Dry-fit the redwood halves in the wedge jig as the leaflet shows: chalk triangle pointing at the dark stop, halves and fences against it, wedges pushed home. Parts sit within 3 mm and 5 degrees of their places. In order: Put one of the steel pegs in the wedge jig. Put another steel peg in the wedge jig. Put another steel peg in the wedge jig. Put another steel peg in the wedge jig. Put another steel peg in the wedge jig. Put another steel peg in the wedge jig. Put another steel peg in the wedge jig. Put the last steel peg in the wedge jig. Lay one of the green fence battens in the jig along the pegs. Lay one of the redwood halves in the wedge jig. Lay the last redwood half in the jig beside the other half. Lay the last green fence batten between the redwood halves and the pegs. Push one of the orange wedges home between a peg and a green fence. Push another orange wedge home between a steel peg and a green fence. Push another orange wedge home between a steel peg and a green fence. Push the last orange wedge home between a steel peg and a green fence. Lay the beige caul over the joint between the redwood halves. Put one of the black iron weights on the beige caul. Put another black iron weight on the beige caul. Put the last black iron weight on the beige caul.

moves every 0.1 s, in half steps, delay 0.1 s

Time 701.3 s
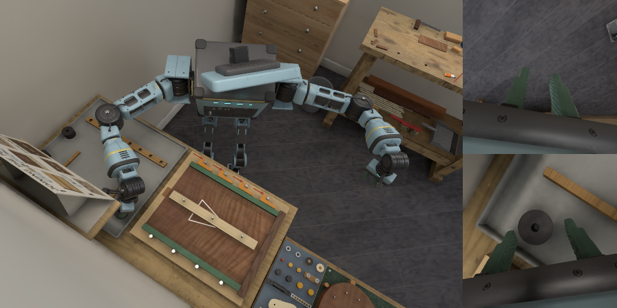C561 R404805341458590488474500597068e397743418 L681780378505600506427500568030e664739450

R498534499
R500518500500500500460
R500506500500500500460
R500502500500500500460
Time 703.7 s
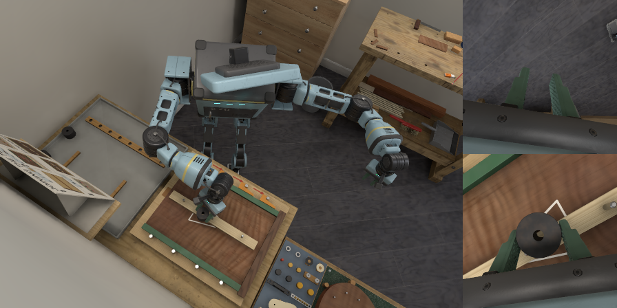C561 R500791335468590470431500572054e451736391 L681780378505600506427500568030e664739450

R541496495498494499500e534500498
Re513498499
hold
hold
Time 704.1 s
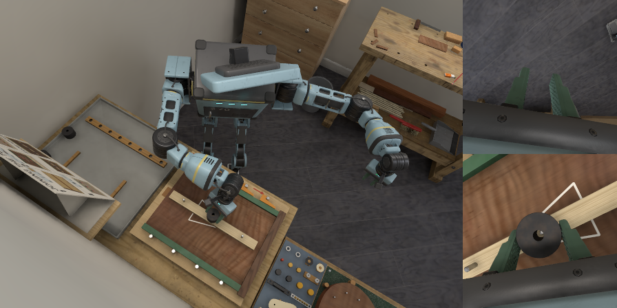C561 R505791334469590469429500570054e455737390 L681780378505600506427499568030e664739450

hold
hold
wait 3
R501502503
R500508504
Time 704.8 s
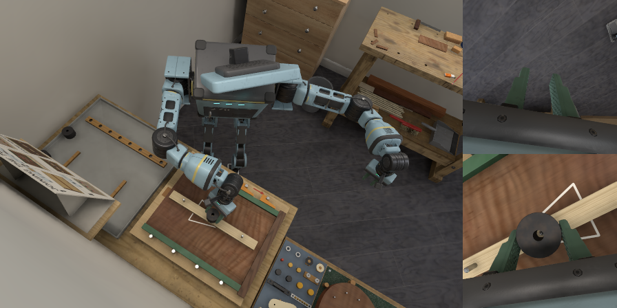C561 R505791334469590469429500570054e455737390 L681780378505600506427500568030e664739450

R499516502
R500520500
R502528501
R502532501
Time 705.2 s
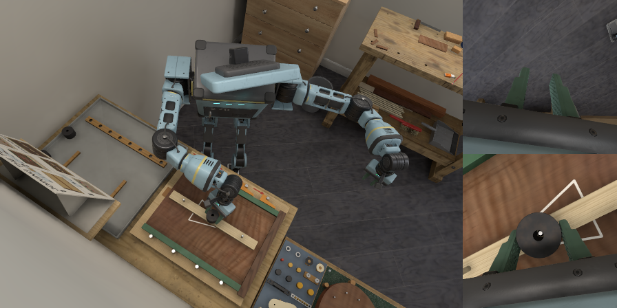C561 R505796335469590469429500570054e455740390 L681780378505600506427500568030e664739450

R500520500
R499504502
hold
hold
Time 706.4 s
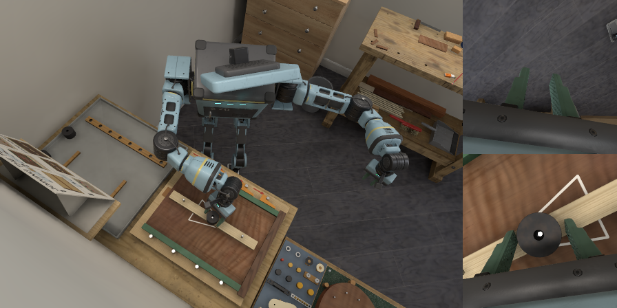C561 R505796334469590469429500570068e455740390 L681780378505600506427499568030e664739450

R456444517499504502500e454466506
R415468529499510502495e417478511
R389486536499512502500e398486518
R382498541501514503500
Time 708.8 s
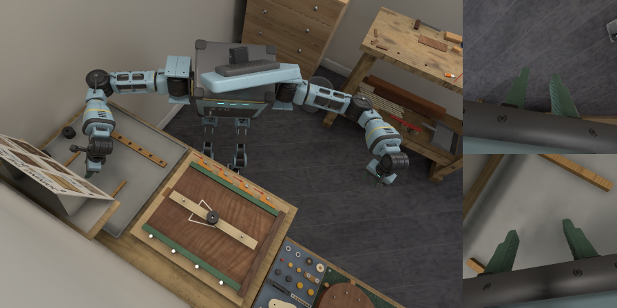C561 R354794387446583489479499598063e375744468 L681780378505600506427500568030e664739450

R380508542498514503500e501508536
R382510541498514503500e502510527
R383510542500514504500e502506515
R383506542500512504500e501502506
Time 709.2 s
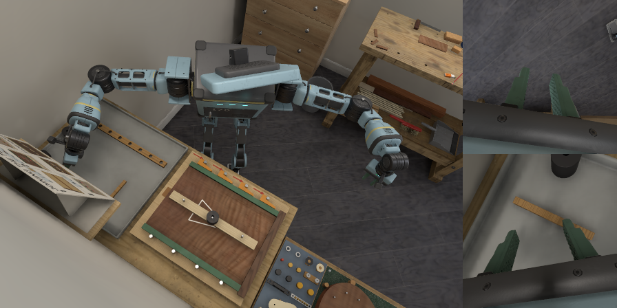C561 R331796395444582494489499599063e375745474 L681780378505600506427500568030e664740449

R383508539498512503500e500500496
R387510540498512503500e501498484
R406508532498510503500e501498479
R430504524498508503500
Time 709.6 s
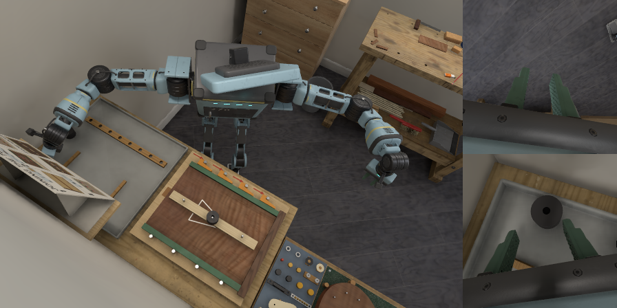C561 R306798404442581498497500600063e375745472 L681780378505600506427500568030e664739450

R465502511
R490500501
hold
hold
hold
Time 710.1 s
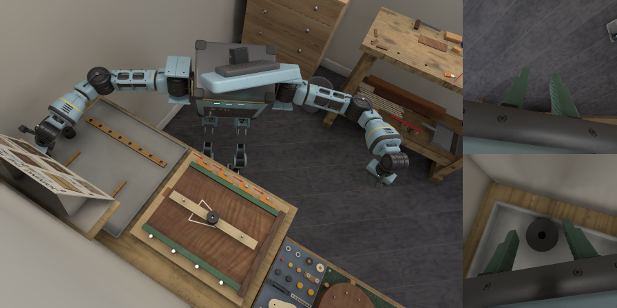C561 R302798405441581499499501600063e375745470 L681780378505600506427500568030e664739450

hold
R501500498
hold
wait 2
R498508499500500500460
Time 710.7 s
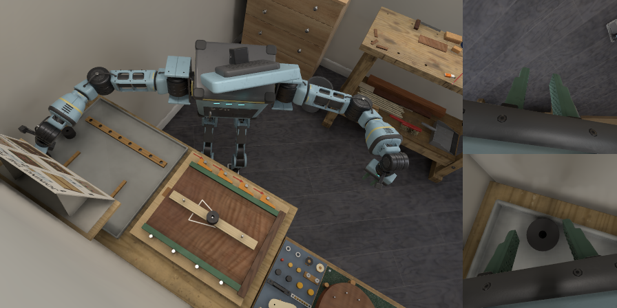C561 R302798405441581499499501600063e375745470 L681780378505600506427500568030e664739450

R496514500502500501460
R496516500503500499460
R496516500501500498460
R497518501498500499470
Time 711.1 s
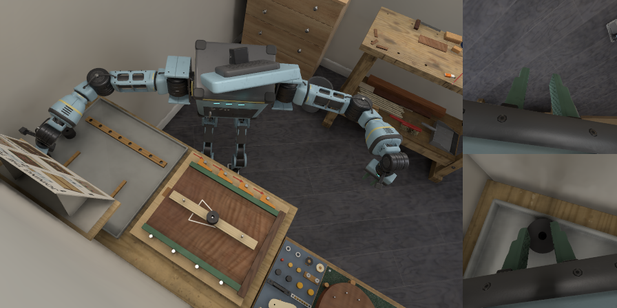C561 R301801405441581500499500600016e375745468 L681780378505600506427500568030e664739450

R499520502
R500514500
R501506498
R503506495
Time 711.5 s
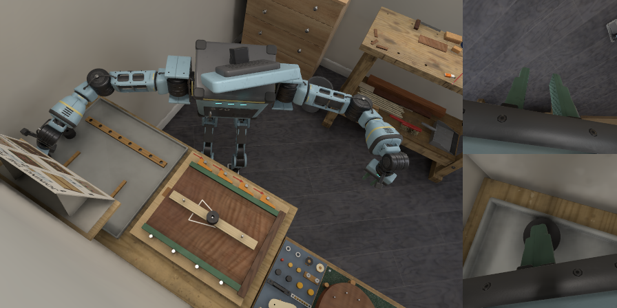C561 R301803405441581499499500600000e375745468 L681780378505600506427499568030e664739450

R506506494
R508506491
R508506491
hold
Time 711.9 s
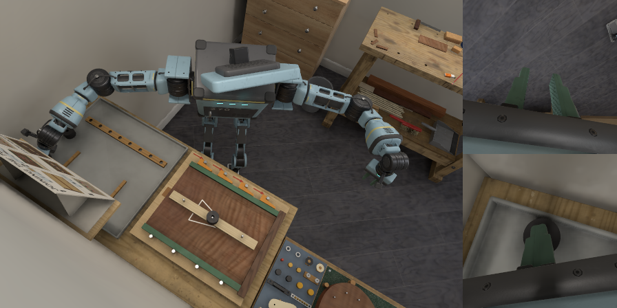C561 R302803404441581499499500600000e375745468 L681780378505600506427499568030e664739450

R501502498
R500492500
R500480500500500500540
R500478500500502500540
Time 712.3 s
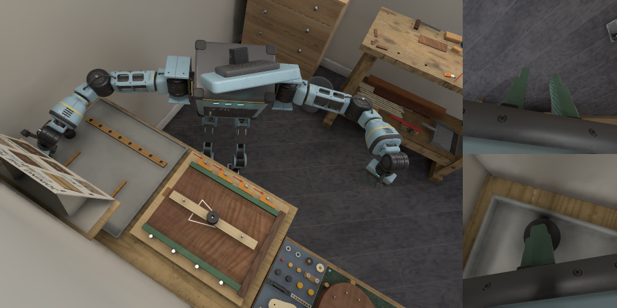C561 R302802404441581499499500600000e375745468 L681780378505600506427500568030e664739450

R502484501500502500540
R502488501500500500540
R501490503500500500538
hold
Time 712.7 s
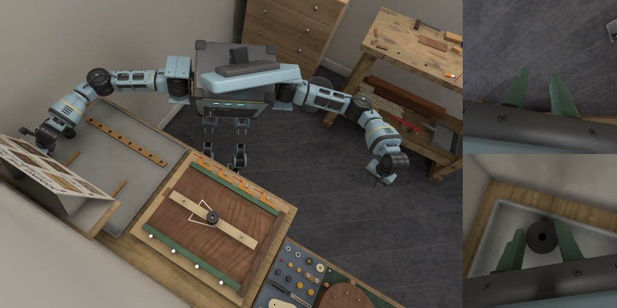C561 R302799404441581500500500600056e375745469 L681780378505600506427500568030e664739450

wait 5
R499500502
hold
hold
hold
R501524498
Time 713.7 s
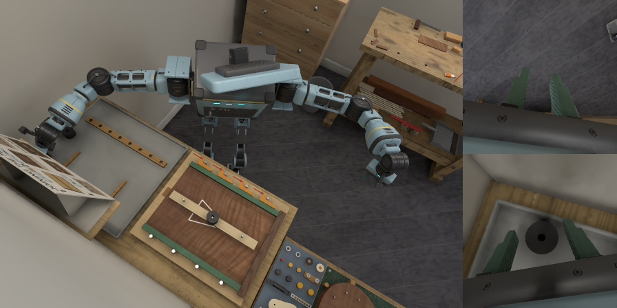C561 R302798404441581500500500600065e375745469 L681780378505600506427500568030e664739450

R505548496
R504554498
R501546498
R500530500
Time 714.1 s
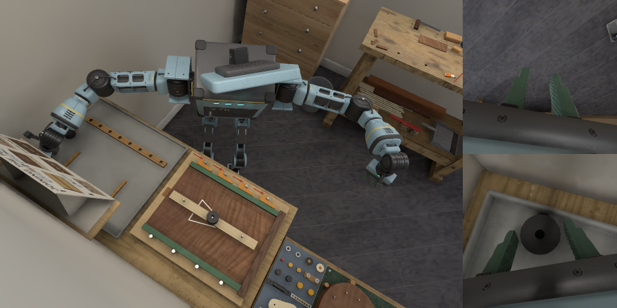C561 R302809404441581500500500600065e376745467 L681780378505600506427500568030e664739450

R500516500500500500460
R500506500500498500460
R500502500500498500460
R500500500500500500490
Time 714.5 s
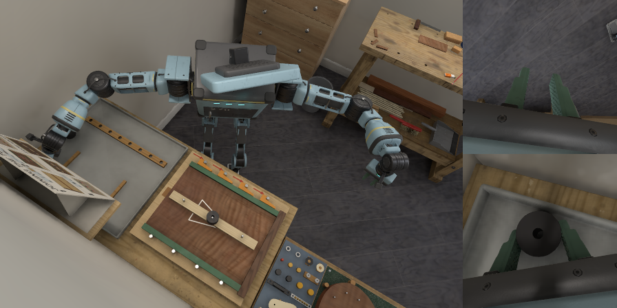C561 R302811404441581499499500600053e376746466 L681780378505600506427500568030e664739450

R500496500500500500490
R500472500500500500490
R506444499
R528428489500498500500
R555428481500492500500
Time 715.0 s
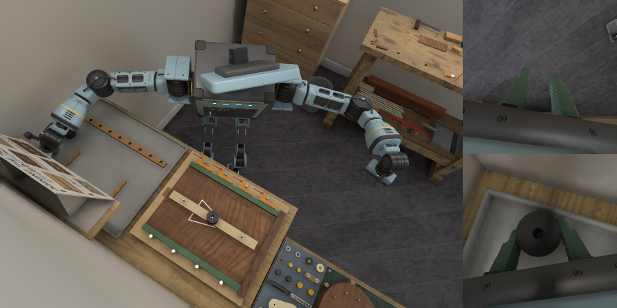C561 R303804403441581500499500600053e375745469 L680780378505600506427500568030e664739450

R587452468500488500500e500504531 Le498500499
R607476462500486500500e500506522
R615488457500484500500e501502513
R617490458500484500500e502498504
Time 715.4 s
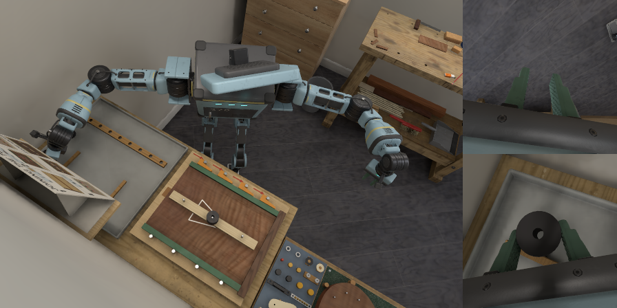C561 R323795396442581494490500599053e375745474 L681780378505600506427500568030e664739450

R618492459500484500500e502498494
R620490458500484500500e502496482
R620490458500484500500e501496472
R620490458500484500500
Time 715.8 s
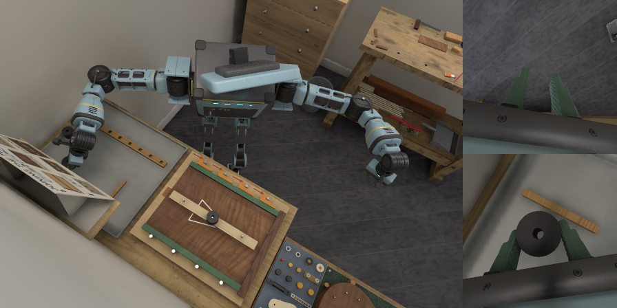C561 R348793388443581487478500598053e375744471 L681780378505600506427500568030e664738450

R618490459500484500500
R620490460500484500500
R621492463500484500500
R621494463498484499500e510484433
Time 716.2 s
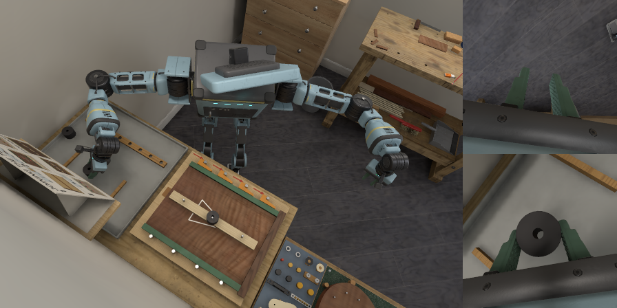C561 R374792379444581480466500594053e376743460 L681780378505600506427500568030e664739450

R618494464498484499500
R618492464500484500500
R619496466502484501500
R620494468500484500500e536484414
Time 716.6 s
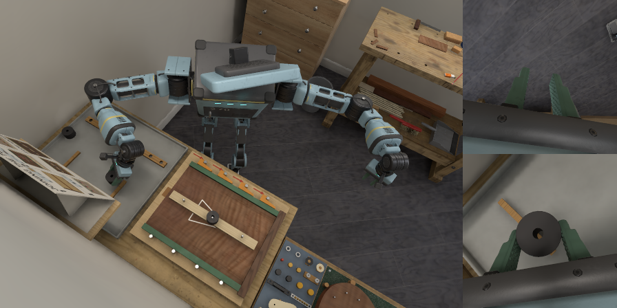C561 R400791371447581474455500589053e381740443 L681780378505600506427500568030e664738450

R619494469498484499500e541480417
R619494469500484500500
R618496471500486500500
R619496469500486500500
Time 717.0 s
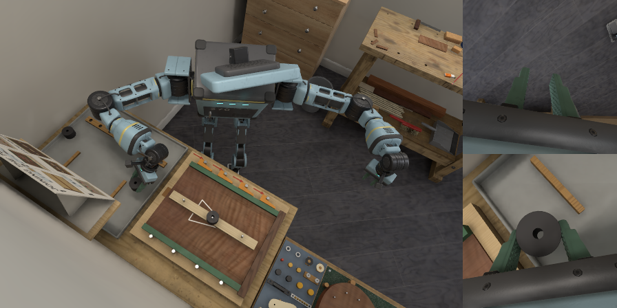C561 R427791364451581468445500583053e392737424 L681780378505600506427500568030e664738450

R620496472500484500500e572492420
R620496472498484499500e578488426
R620496472498484499500
R613496472500484500500
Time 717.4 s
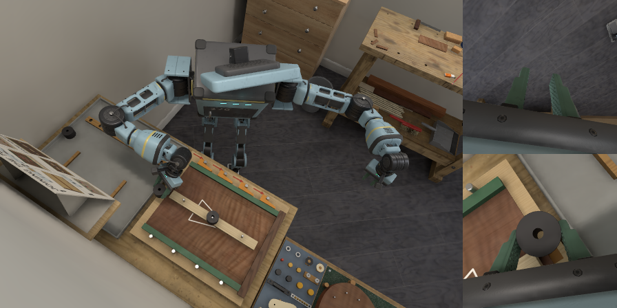C561 R453791358455581462436500576053e409735407 L681780378505600506427500568030e664738450

R595496478500488500500
R572498484500490500500
R536496492
R511496498
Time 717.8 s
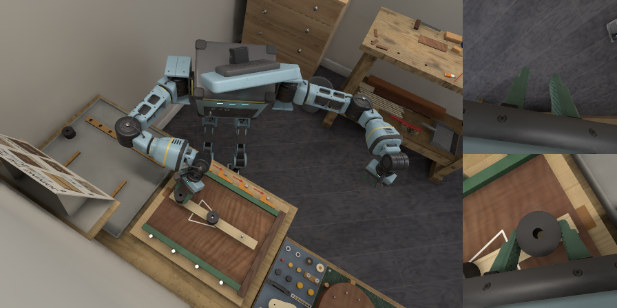C561 R472790353459581459429500570053e422736399 L681780378505600506427500568030e664738450

hold
R499496502
hold
hold
R500504500
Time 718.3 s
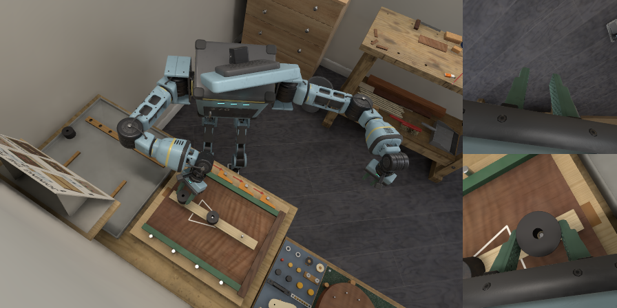C561 R472790353459581459429500570053e422736399 L681780378505600506427500568030e664738450

R501510498
R501516498
R502518501
R502528501
